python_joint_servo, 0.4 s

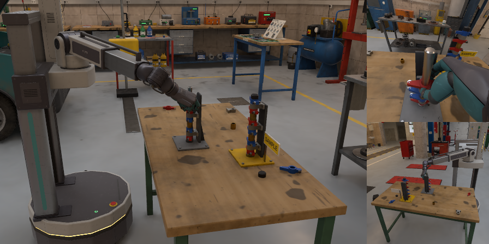R joints 58 83 211 46 -69 -36, 559 -526 171, 21 46 -86, 91 -41 1, 26, tips 15 28 122, 23 68 123, 7 69 123, -8 29 65, -17 31 56. Torso joints 677. Base. Camera 200 -1929 637, 22 91 -34, 97 -23 0
arm.servo_j([1.017, 1.452, 0.211, 0.806, -1.208, -0.620])
arm.gripper.move(0.026)
arm.move_thumb(0.015, 0.028, 0.122)
arm.move_index(0.023, 0.068, 0.123)
arm.move_middle(0.007, 0.069, 0.123)
arm.move_ring(-0.008, 0.029, 0.065)
arm.move_little(-0.017, 0.031, 0.056)
torso.move(0.677)
base.move(0.000, 0.000, 0.000)

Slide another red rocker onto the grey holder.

arm.servo_j([1.018, 1.451, 0.211, 0.806, -1.208, -0.622])
arm.gripper.move(0.029)
arm.move_thumb(0.015, 0.026, 0.122)
arm.move_index(0.023, 0.069, 0.123)
arm.move_middle(0.007, 0.071, 0.123)
arm.move_ring(-0.009, 0.029, 0.064)
arm.move_little(-0.016, 0.031, 0.057)
